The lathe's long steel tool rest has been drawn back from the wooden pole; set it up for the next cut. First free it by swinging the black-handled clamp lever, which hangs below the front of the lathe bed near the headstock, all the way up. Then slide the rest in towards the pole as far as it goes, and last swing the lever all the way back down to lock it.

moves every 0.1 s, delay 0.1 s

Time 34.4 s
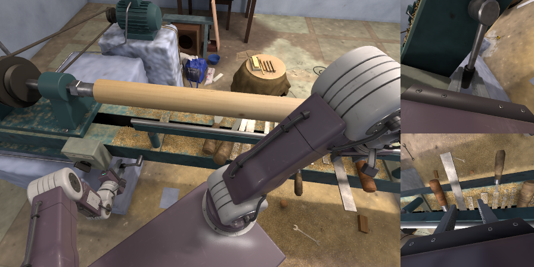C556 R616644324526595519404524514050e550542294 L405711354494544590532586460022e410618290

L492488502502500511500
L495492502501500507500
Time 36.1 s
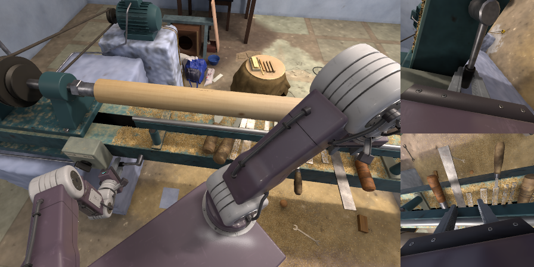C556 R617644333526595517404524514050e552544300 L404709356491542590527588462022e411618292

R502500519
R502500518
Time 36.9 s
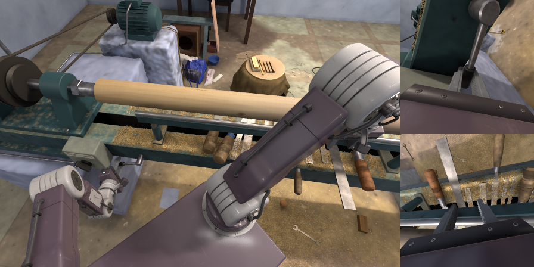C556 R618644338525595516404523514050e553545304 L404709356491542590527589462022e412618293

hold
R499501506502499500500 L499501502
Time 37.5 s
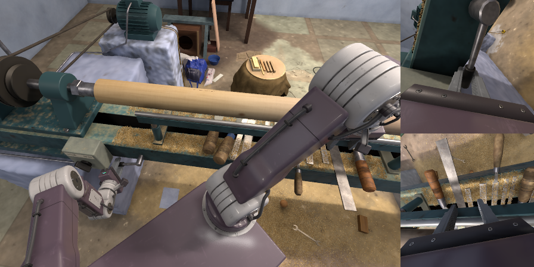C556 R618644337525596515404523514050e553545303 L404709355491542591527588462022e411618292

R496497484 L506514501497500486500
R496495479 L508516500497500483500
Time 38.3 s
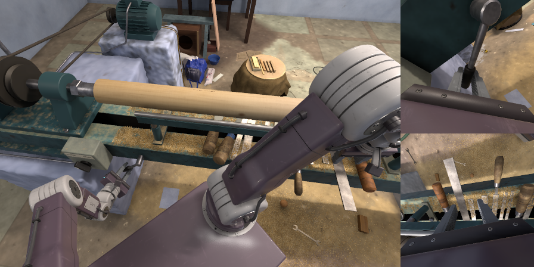C556 R616642320525595516404523513050e548541294 L413721353514547587566562457022e408626287

R497496480 L516511499496500480500
R497496480 L517510499496501480500
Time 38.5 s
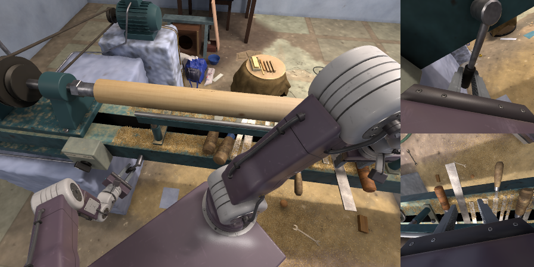C556 R615641316525595516404523513050e547540292 L416723353520546586573552456022e408629286

R496496480 L519509499496501479500
R496497481 L519507499497501479500
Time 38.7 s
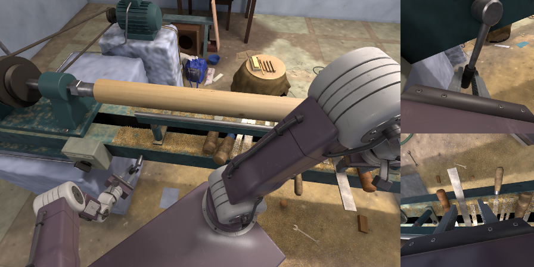C556 R614640311525595516404523513050e546539290 L420725353526545585580540455022e408632285

R497498486 L520506499497501479500
L521504498496501480500
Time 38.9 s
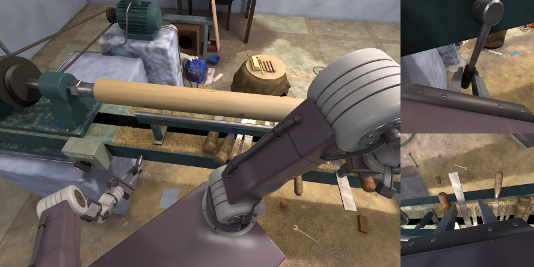C556 R614640308525595516404523513050e545539289 L424726352532542585584528454023e409636283

R500499499 L520502498496501480500
L520501499497500481500
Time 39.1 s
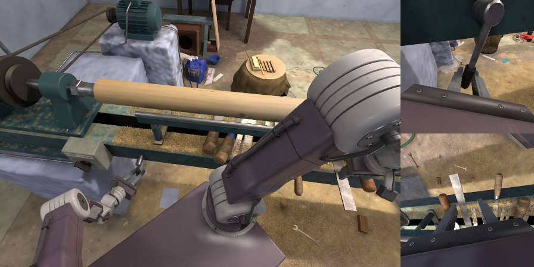C556 R614640308525595516404523513050e545539288 L428727351538539584587515453023e409639282

L517499499498500483500
L514498499498501487500
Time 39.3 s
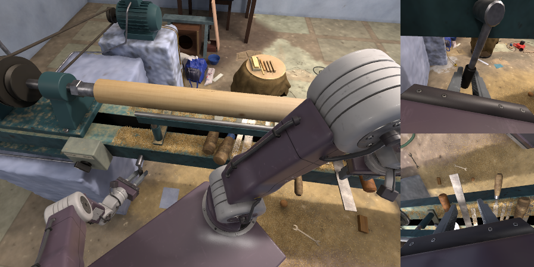C556 R614640308525596516404523513050e545539288 L430728351541537584588507454023e410640281

L509498500498501491500
hold
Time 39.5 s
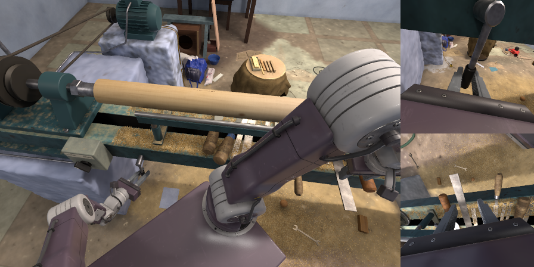C556 R614640307525596515404523513050e545539288 L433728350544534583588499453023e411643280

L503498501
hold
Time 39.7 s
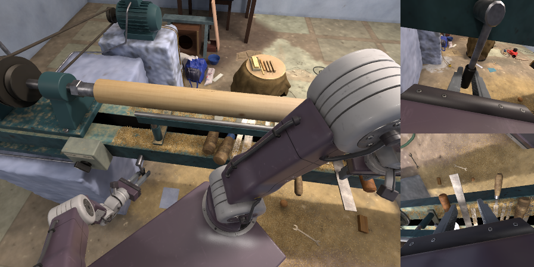C556 R614640308525596515404523513050e545539288 L433728351544534583588498453023e411643280

hold
R500500500500500500540 L500498501500501500540
R500500500500500500540 L499498502500501501540
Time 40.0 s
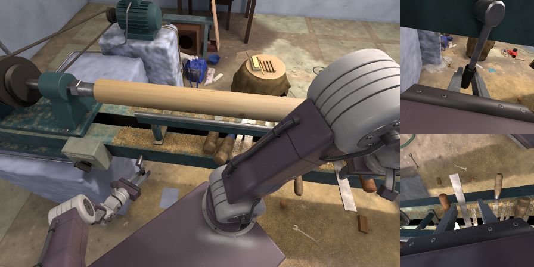C556 R614640308525596515404523513050e545539288 L433728350545534583588499453023e411643280

R500500500500500500540 L498498502500500502540
R499499499500500500540 L497500499500500502540
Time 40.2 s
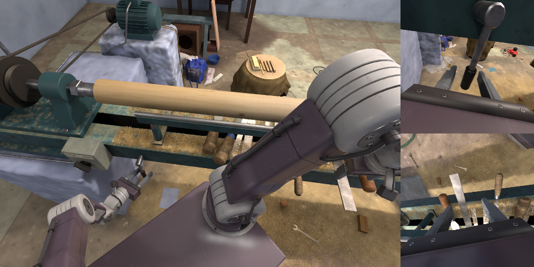C556 R614640308525596515404523513085e545539288 L432727351544535583588500453063e411643280

L493499491500500500540
L489498482501500498540
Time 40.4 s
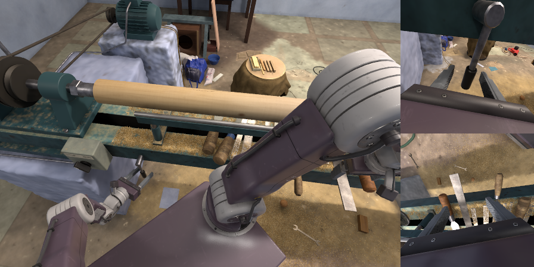C556 R614640307525596515404523513090e544539288 L431727349544535583588501453068e409642280

L484496471501500498540
L480495463500501499511
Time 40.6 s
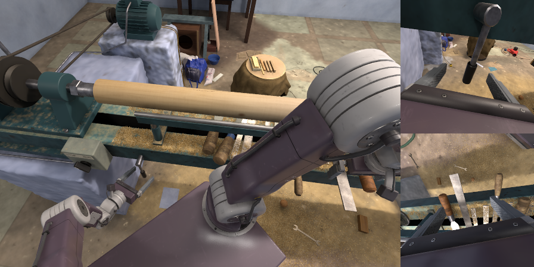C556 R614640307525596515404523513110e545539288 L429727346544534583588500453108e408642279

L477493459
L477492458
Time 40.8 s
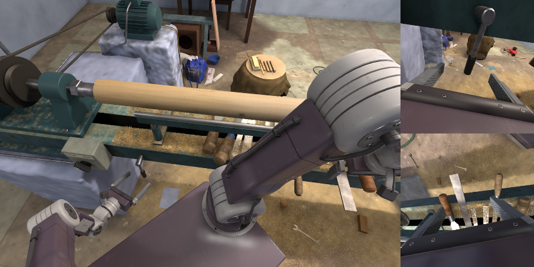C556 R614640307525596515404523513110e545539288 L424726337545534583588500453110e402640275

L481493464500500500500
L486495473
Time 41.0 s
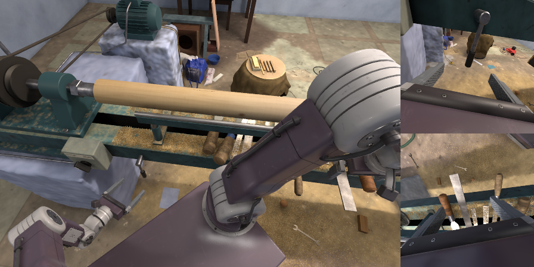C556 R614640307525596515404523513110e545539288 L419724327544534583588500453110e393637268

L493497485
hold
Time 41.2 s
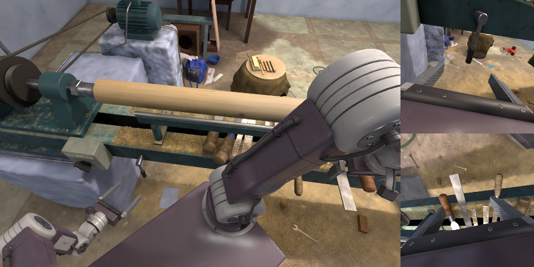C556 R614640308525596515404523513110e545539289 L417723324544534583588500453110e390636265

hold
L500500500
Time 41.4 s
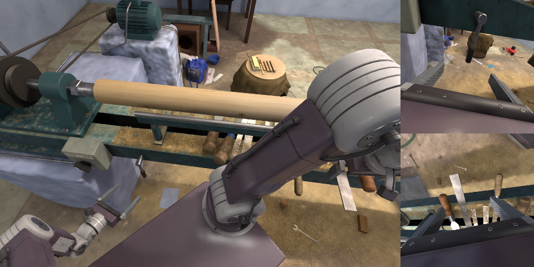C556 R614640307525596515404523513110e545539288 L417723324544534583588500453110e390636265

hold
hold
L506502511500500500460
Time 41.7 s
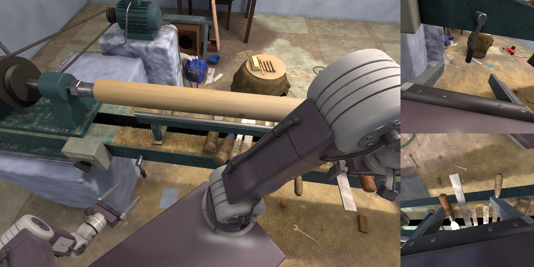C556 R614640307525596515404523513110e545539288 L417723323544534583588500453110e390636265

L513504524500500500460
L518506534500500500460
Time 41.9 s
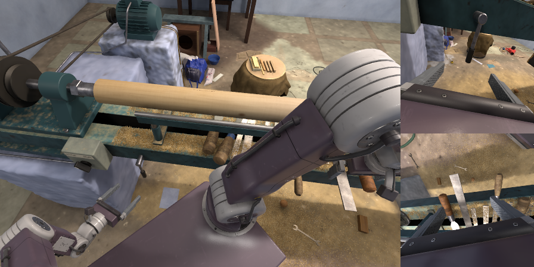C556 R614640308525596515404523513110e545539289 L418723325545534583588500453110e391637266

L521507539500500500460
L522507540500499500475
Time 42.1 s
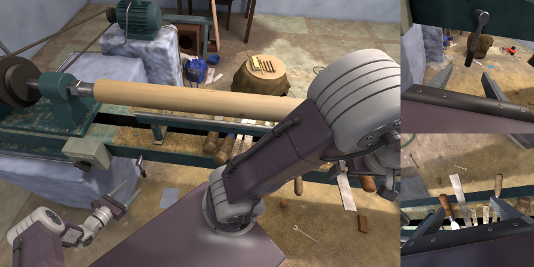C556 R614640307525596515404523513110e545539288 L422725332545534582588500452070e396638271

L521506537
L517505530
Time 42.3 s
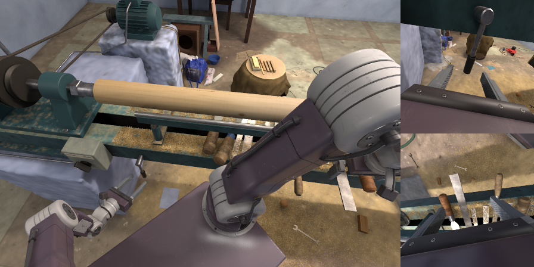C556 R614640307525596515404523513110e545539288 L427726341545534582588500452055e403640276

L513503522
L510502511
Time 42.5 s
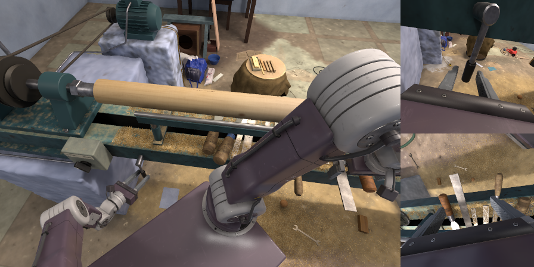C556 R614640307525596515404523513110e544539288 L431728349545534583588500452045e410643279

L509501500
L508500495
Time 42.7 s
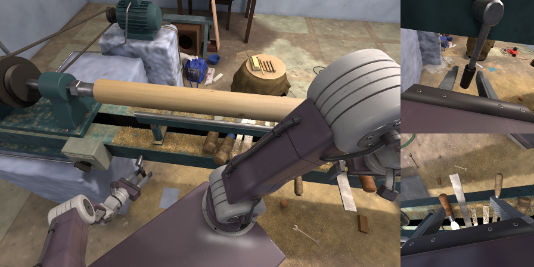C556 R614640307525596515404523513110e545539288 L434728350544534583588500453045e412643280

L506499496
hold
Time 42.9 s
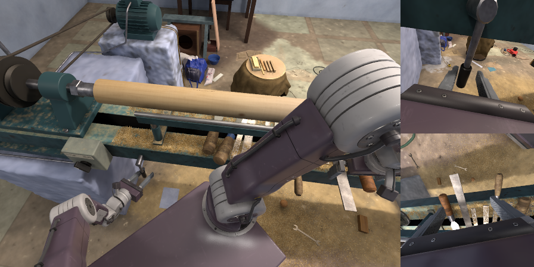C556 R614640307525596515404523513110e545539288 L435728349544534583588500453045e412643281

hold
hold
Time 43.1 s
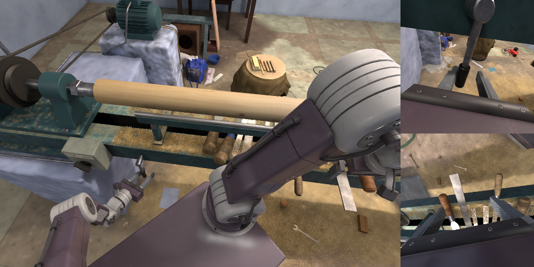C556 R614640307525596515404523513110e545539288 L436728349544534583588500453045e412642281

hold
L504500497
L506500496
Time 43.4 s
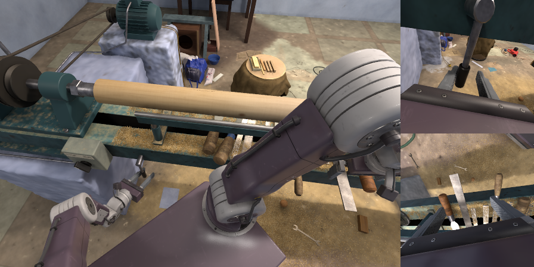C556 R614640307525596515404523513110e545539288 L435728349544534583589500453046e412642281

L507500495
L507499495
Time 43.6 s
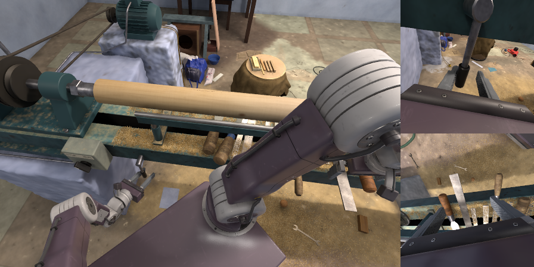C556 R614640307525596515404523513110e545539288 L436728349544534583589500453046e413642281

hold
hold
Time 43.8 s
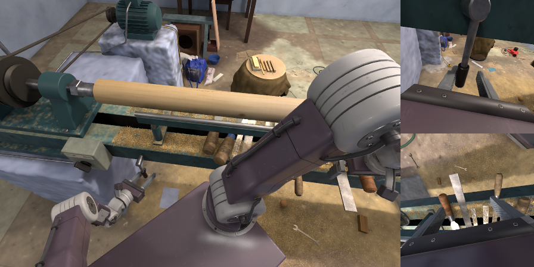C556 R614640307525596515404523513110e545539288 L437728349544534583589500454047e413642281

hold
hold
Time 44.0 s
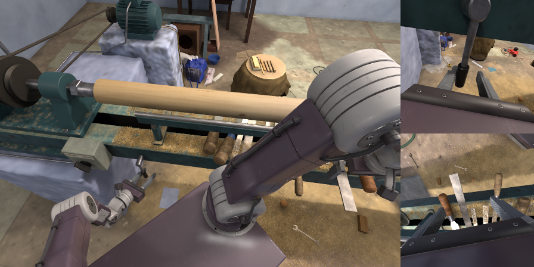C556 R614640307525596515404523513110e545539288 L437728349544534583589500454047e413642281

L498499499500501500540
L492499500500501500540
R500500499 L486497493501500500540
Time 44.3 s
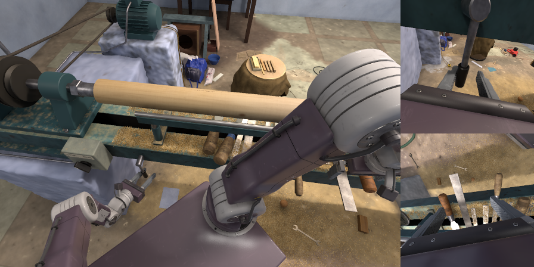C556 R614640307525596515404523513110e545539288 L436728349544535583588500453069e412642281

L483496482500500500525
L478494471
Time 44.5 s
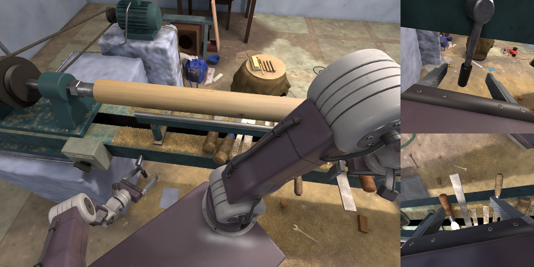C556 R614640308525596515404523513110e544539288 L433727347544534583588500453107e408641279

L475493464
L473492460
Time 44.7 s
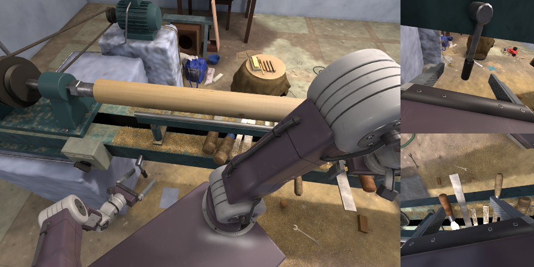C556 R614640308525596515404523513110e545539288 L428726340544535583588500453110e402639276

L474492461
L478493467
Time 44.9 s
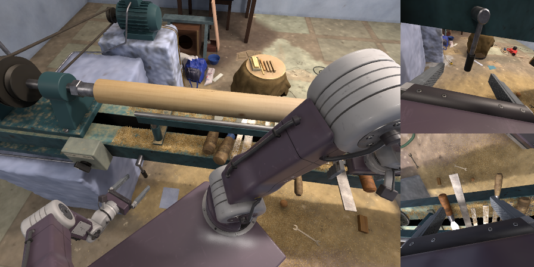C556 R614640308525596515404523513110e545539288 L424725334544535583588500453110e398638273

R500499499 L484495475
L491498486
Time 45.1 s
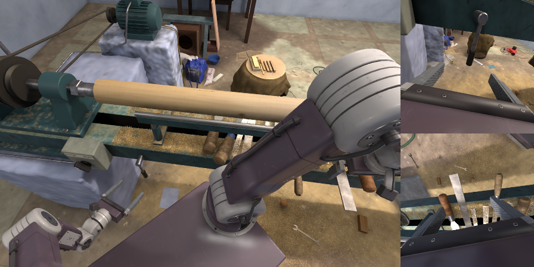C556 R614640308525596515404523513110e545539289 L419723327544534583588500453110e392636268

hold
hold
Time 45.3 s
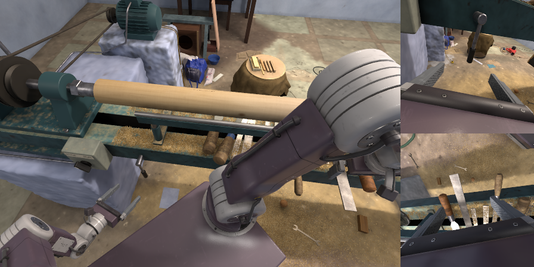C556 R614640308525596515404523513110e545539289 L417723323544534583588500453110e390636265

hold
hold
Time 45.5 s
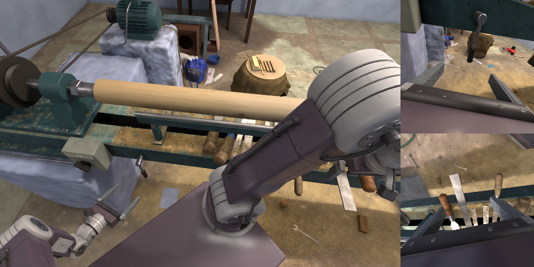C556 R614640308525596515404523513110e545539288 L417723323544535583588500453110e390636264

hold
hold
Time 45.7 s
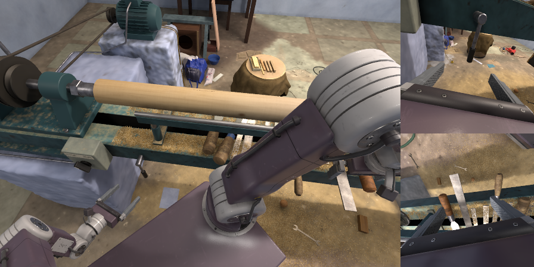C556 R614640308525596515404523513110e545539288 L417723323544535583588500453110e390636264

hold
hold
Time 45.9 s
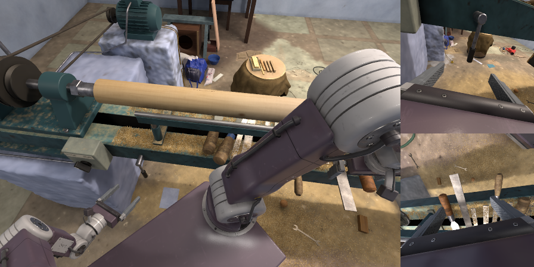C556 R614640308525596515404523513110e545539288 L417723323544535583588500453110e390636265

hold
hold
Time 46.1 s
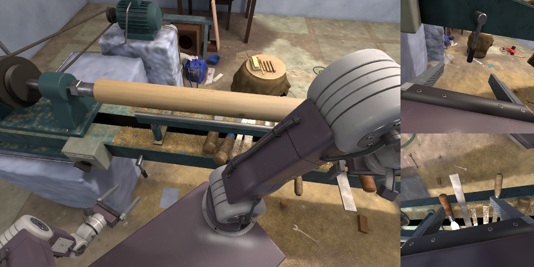C556 R614640308525596515404523513110e545539288 L417723323544535583588500453110e390636265

hold
hold
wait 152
done
